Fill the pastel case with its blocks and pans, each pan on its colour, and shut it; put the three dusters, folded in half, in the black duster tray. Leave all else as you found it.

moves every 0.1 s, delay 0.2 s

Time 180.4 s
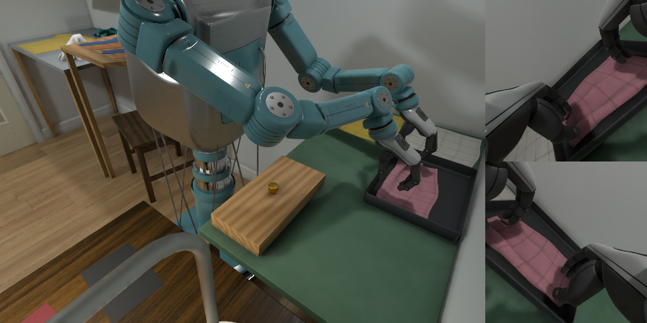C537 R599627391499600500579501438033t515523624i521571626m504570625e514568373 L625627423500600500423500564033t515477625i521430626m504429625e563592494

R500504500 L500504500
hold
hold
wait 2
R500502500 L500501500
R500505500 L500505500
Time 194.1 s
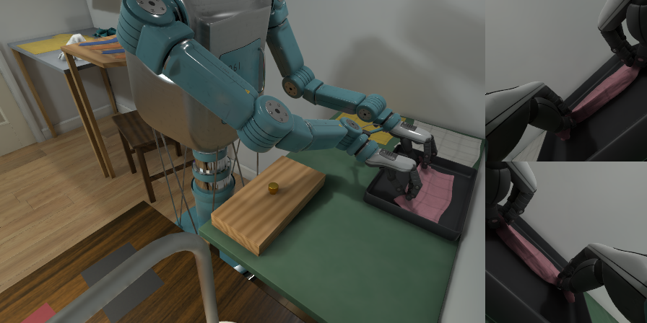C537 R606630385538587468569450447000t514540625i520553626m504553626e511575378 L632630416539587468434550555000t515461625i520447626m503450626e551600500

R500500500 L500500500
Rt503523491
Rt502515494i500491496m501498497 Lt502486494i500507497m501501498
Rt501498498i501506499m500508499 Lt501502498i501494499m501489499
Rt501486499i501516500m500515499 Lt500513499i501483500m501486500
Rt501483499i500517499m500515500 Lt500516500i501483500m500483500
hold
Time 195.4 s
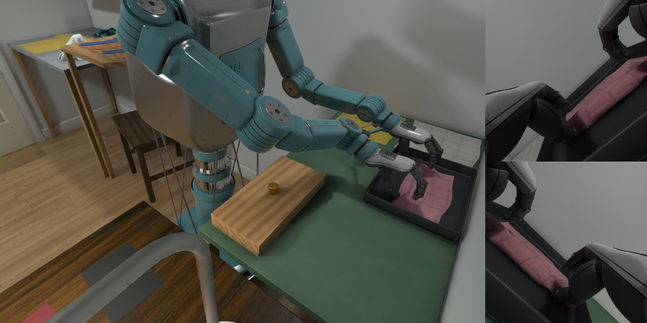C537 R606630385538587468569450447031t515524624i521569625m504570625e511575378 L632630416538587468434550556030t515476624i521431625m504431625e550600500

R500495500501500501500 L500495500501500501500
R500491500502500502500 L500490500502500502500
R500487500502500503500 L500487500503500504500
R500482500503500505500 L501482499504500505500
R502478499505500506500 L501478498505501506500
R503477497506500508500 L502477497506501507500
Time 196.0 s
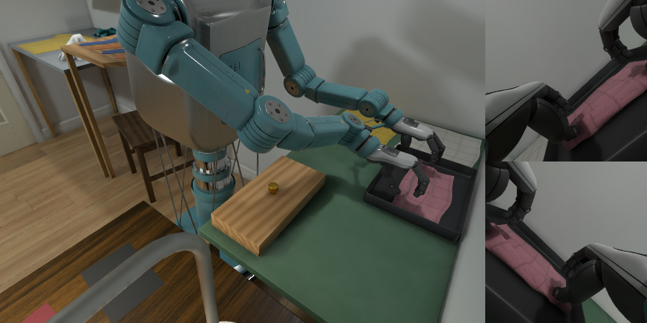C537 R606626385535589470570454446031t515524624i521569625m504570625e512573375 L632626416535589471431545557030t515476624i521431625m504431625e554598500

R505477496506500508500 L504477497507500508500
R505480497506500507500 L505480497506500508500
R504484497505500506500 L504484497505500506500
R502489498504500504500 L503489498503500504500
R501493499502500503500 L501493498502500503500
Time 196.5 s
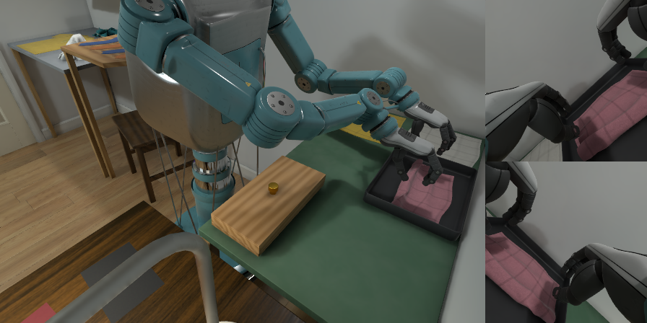C537 R607615384523595480575469442031t515524624i521569625m504570625e514566371 L633615415523595481427530562030t515476624i521431625m504431625e563592496

hold
hold
hold
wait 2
R502501499500500499500t500505500i500496500m500495500e502496500 L502501499500500499500t500495500i500506500m500505500
R504502497499500498500t500510500i500491500m500490500e503494500 L504502497499500498500t500489500i500511500m500511500
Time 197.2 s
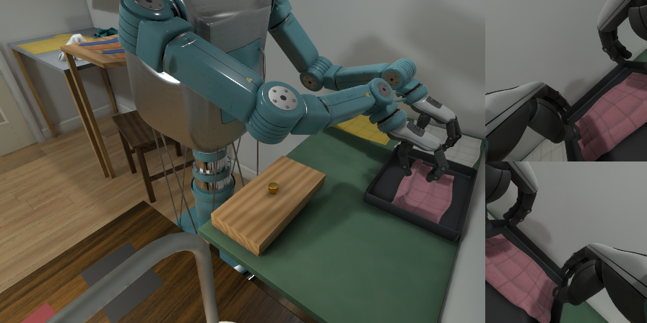C537 R608612384520596483576474441031t515524624i521569625m504570625e515565371 L634612415519597483426526562030t515476624i521431625m504431625e565591494

R507504494498500497500t500511500i500490500m500489500 L507504494498501497500t500497500i500501500m500501500
R510506492497499496500t500502500i500499500m501500500 L510506492497501496500t501491498i499505498m500502499
R512507490496499495500t501507498i500496499m500498499 L512507491496501494500t500498500i500504500m500503500
R513508489495499495500t500502500i500497500m500498500 L513508490495501494500t500497500i500504500m500504500
R513509489494499495500t500503500i500497500m500498500 L513509489495501494500t499499501i500503501m500504501
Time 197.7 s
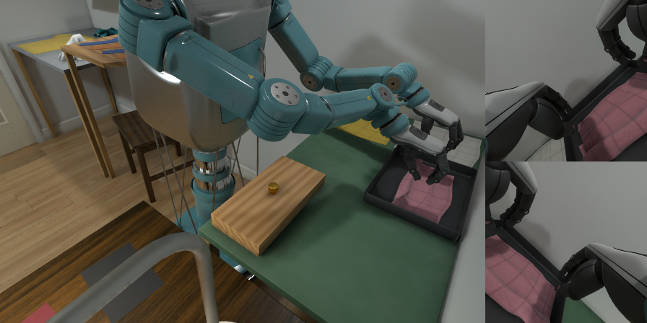C537 R611614381525595479575468443014t515533624i521562625m504562625e516564373 L637614412524595480428531562015t516467624i521438625m504436625e565590493

R514509489495499494500t500508497i499494498m500497499 L514509489495501493500t500498500i500502500m500501500
R513510489496499494500t499500501i500499501m500498501 L513510490496501494500t501490497i500507498m500503499
R512511490496499495500t500503499i500498500m500499500 L512511491496500495500t500498499i500502499m500501499
R511514491496500496500t500495502i501502501m500500501 L510514492497500496500t500493498i500505498m500503499
R510516493497500497500t500498501i500501500 L509516493497500496500t499504502i500497501m500501501
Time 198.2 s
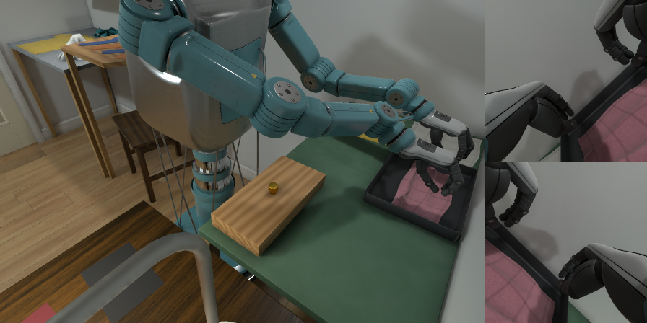C537 R619619375534590472573456447004t515539623i521557625m504558625e518566380 L645619406534590472433544560003t516461623i521445624m504441625e565589488

R507516495498500497500 L508517494498500497500t500499500i500501500m500501500
R503511497 L506517495499500498500t501492497i499505498m500503499
L502511497499500499500t500503501i500498501m500499500
R500500499500500500500 Lm500499501
hold
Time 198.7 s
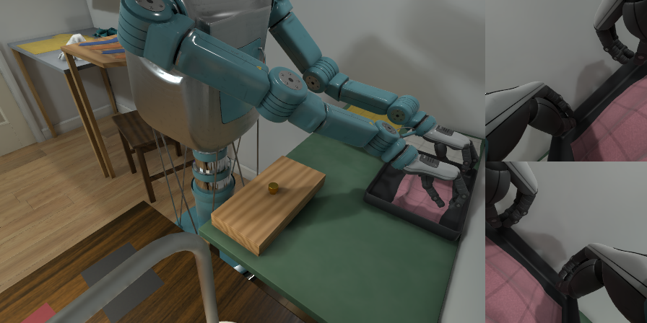C537 R623626372538587468571451449007t515536624i521558625m504558625e521565397 L649627402538587468436550558000t516458622i521447624m504444624e565587483

hold
Re500501495 Li500499500
R500499500e499504482 L501499500
Re498508472 Le502507503
Re499511469 Le502513505
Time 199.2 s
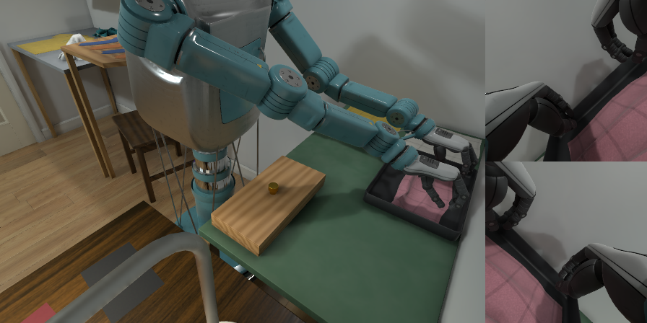C537 R623626372538587468571451449007t515536624i521558625m504558625e520566394 L649628402538587468436550558007t515464625i521443625m504442625e565588483

Re499513470 L500499500e502518505
Re500514472 Le502520505
Re501514475 L500499500e503521505
Re502513478 L500500500e504521504
Re502513481 Le504519504
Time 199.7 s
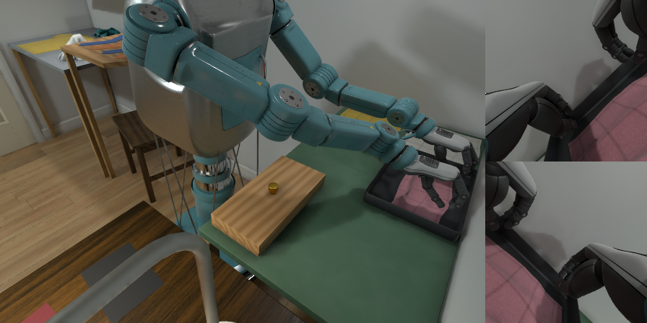C537 R622626371538587468571451449007t515536624i521558625m504558625e520573379 L649627402538587468436550558007t515464625i521442625m504442625e567597485

R500500500e502511485 L500500500e504517503
R500501500e502509489 Le503513502
Re502506493 L500501500
hold
hold
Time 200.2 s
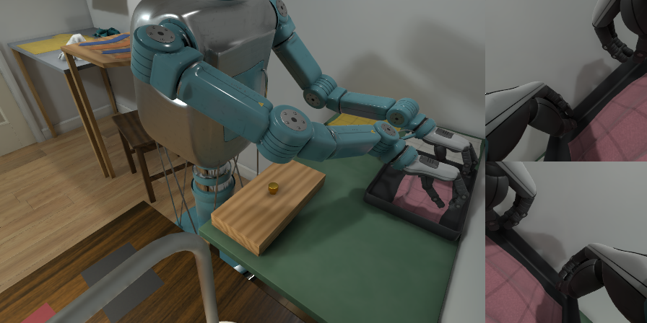C537 R623626371538587468571451449007t515536624i521558625m504558625e521578371 L649627402538587468436550558007t515464625i521442625m504442625e568605487

hold
L500501500
hold
hold
R500502500 L500501500
R500504500 L500503500
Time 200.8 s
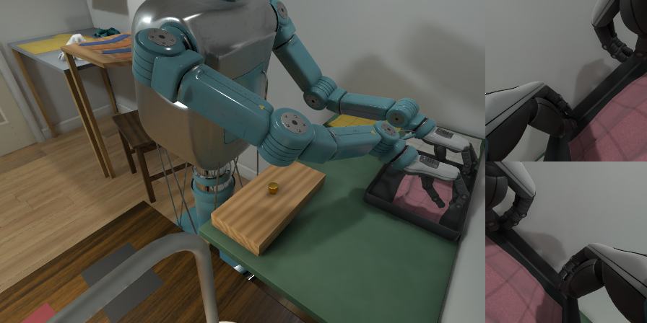C537 R623626371538587468571451449007t515536624i521558625m504558625e521578371 L649628402538587468436550558007t515464625i521442625m504442625e568605487

R501507499 L500505500
R501510499 L500507500
R501511499 L500509499
R501511499499500500500 L499509499
R501509500 L499507500
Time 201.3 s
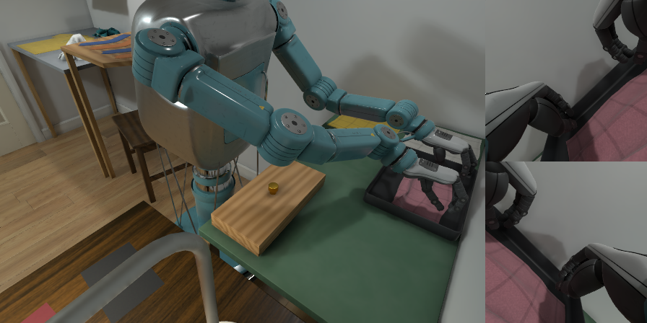C537 R623629371538587468571451449007t515536624i521558625m504558625e521580373 L649630402538587468436550558007t515464625i521442625m504442625e568606486

R500507500 L500505500
R500504500 L500503500
R500502500
hold
hold
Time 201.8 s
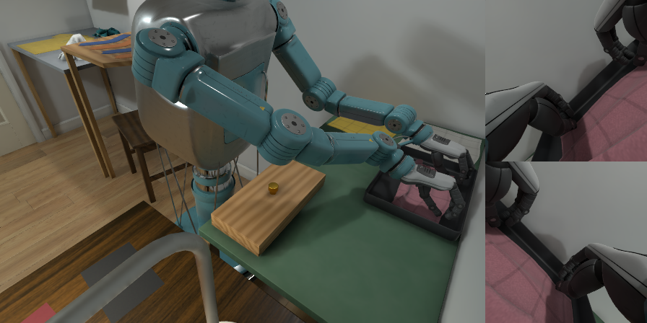C537 R623633371538587468571451450007t515536624i521558625m504558625e521581376 L649633402538587468436550558007t515464625i521442625m504442625e567606486

hold
L500501500
R500501500
R500502500 L500502500
R500502500
R500502500 L500503500
Rt500499500 Lt500501500
L500502500t500502500
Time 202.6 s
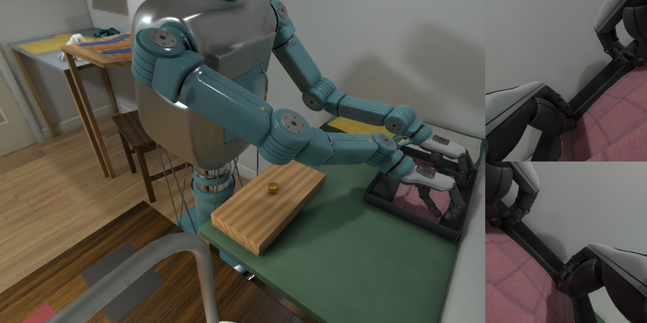C537 R623633371538587468571450450006t515537624i521558625m504558625e521581376 L649633402539586468436550558006t515463624i521442625m504442625e567606486

R499501501 L499501501
R497501502t500497501 L497501502
R496501503 L496501503t500504501
R496500504 L496501504
R495501504t500496501 L496501505
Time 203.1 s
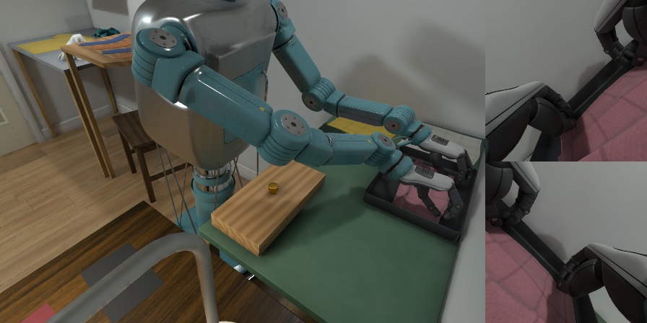C537 R622633372538587468571450450006t515538624i521558625m504558625e520582375 L648633403538587468436550558005t515462624i521442625m504442625e567607487

R495501503 L496501504t500504501
R496501502t500496501 L496502503t500505501
R498501502 L497502502
R499501502t500496501 L499501502
R499501501t500495501 Lt499505502
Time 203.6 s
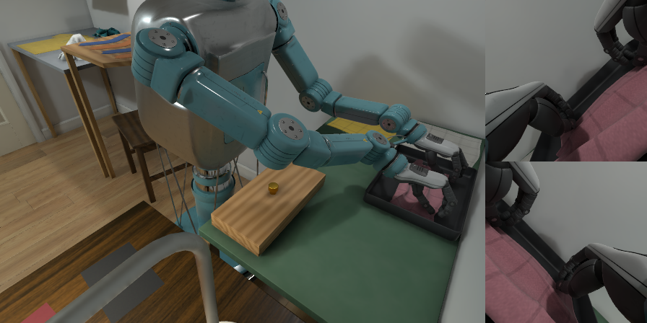C537 R620633373538587468571450450006t515537624i521558625m504558625e519583373 L646633404538586468436550558006t515463624i521442625m504442625e565608489

L500502501t499505502
Lt499505502
L501502501
Lt499506501
Lt499506501
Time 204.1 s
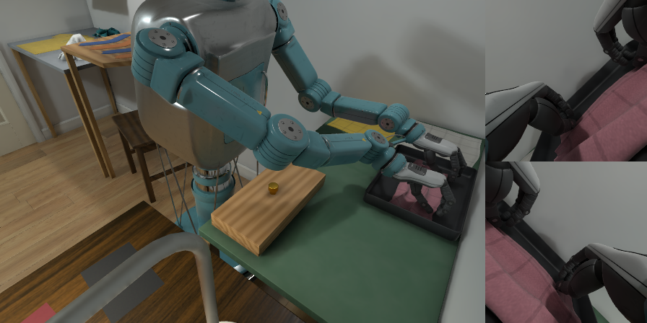C537 R620633374538587468571450450007t515536624i521558625m504558625e519583373 L645633405538586468436550558007t515464624i521442625m504442625e565609489

Lt499506501
Lt499506501
hold
R500501500 L500502501t499506501
R499501501 L499501502t499506501
R498501501 L497502503
R497501502 L497502503
R496501503 L496502504
R495501504 L495501505
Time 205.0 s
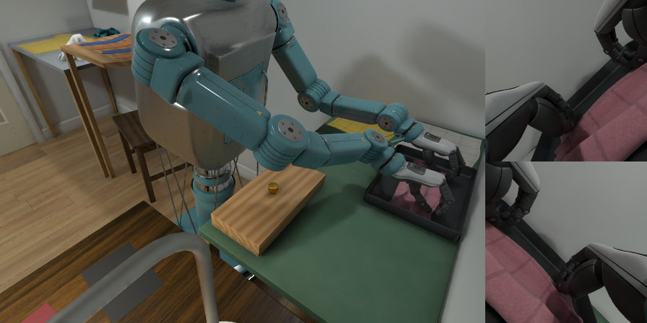C537 R619633375538587468571450450008t515535624i521558625m504558625e519583373 L644633406538586468436550558008t515465624i521442625m504442625e564609491

R495501504t499496501 L495502505t500505501
R496501504 L495502504
R497501503 L496502504t500504501
R497501502t500497501 L496502504
R498501501
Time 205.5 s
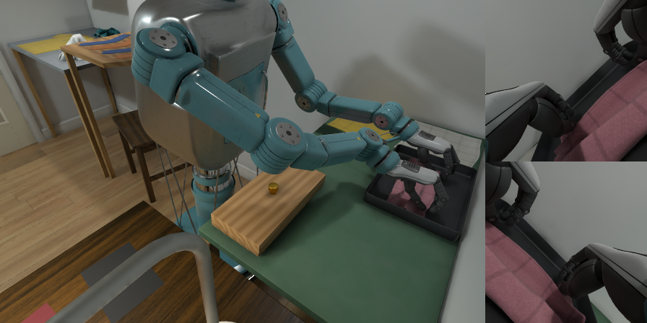C537 R617633377538587468571450450008t515535624i521558625m504558625e518584371 L642633408539586468436550558008t515465624i521442625m504442625e562611493

R499501501 L499501502t501504501
hold
Lt501503501
L500502500
Lt500503501
Rt501497501 Lt500503501
hold
Lt500503501
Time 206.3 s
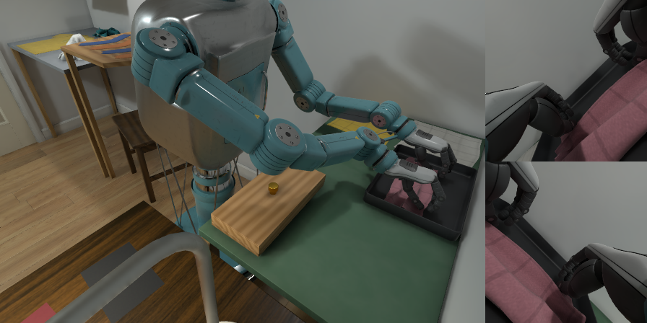C537 R616633377538587468571450450008t515536625i521558625m504558625e518584371 L641633409538587468436550558008t515465625i521442625m504442625e561611494

hold
R500500500t501493501i500504501m500503500 Lt500507501i500496500m500496500
R500497500t501486500i500510500m500509500 L501499499501500501500t500514501i500491500m500491500
R500494499501500501500t501479499i500514500m500514500 L502495499502500502500t500522500i500486500m500486500
R500489499503499502500t500473498i500517500m500517500 L503490499503500503500t500528499i500483500m500483500
R499485500504499504500t500476498i500513500m500513500 L503487500504500505500t500526497i500486500m500487500
R498485501506500507500t499491499 L501486501506500508500t500519497i500492500m500492500
R497487502508500510500t499504501 L499486502508500510500t500500499
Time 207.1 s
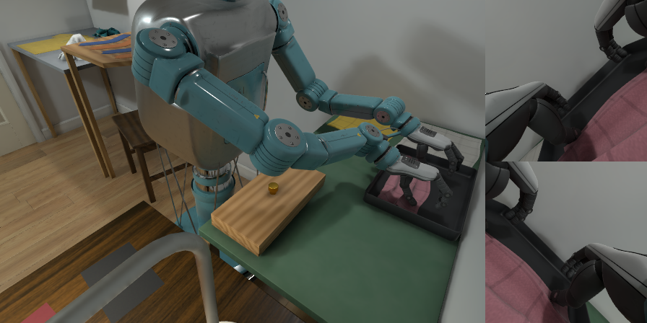C537 R615629377535589471573455449053t516509624i521576626m504576625e517582368 L642629409534590472434544560052t515491624i521424625m504424625e565609493

R497489503509500512500t499508501 L497488502509500511500t500491501
R497490504510500512500t500507501 L496489503510500512500t500489502
R496490504510500512500 L496490503510500513500t500493501
R496491503510500512500 L496491503510500512500
R497492502509500512500e507485501 L496492503509500511500t500498500
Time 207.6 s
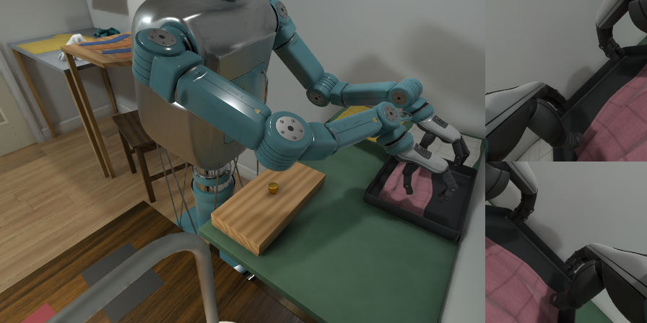C537 R613623380516598487579479443051t515514624i521579625m504579625e519577366 L639623411515598488427519565052t515488624i521421625m504421625e573602488

R497493503508500510500e507483500 L497492502508500510500
R498494502505500507500e505486499 L498494501506500507500
R498497501503500504500e503491500 L499497500503500504500
R499499501 L500499501501500502500
L500499501
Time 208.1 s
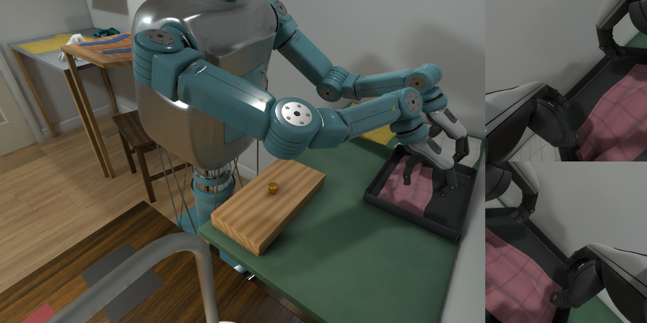C537 R611620381501600499581499442050t515514625i521579625m504579625e522570366 L637620412500600500425500567050t515486624i521421625m504421625e578595483

hold
hold
hold
R500502500500501500500t500503500i500496500m500496500 L499502501500501500500t500496500i500504500m500504500
R500504499500502500500t500504500i500495500m500495500e502497501 L498504502t500491500i500510500m500510500
R500507500500503500500t500504500i500495500m500495500e502496502 L496507503500501500500t500488500i500512500m500512500
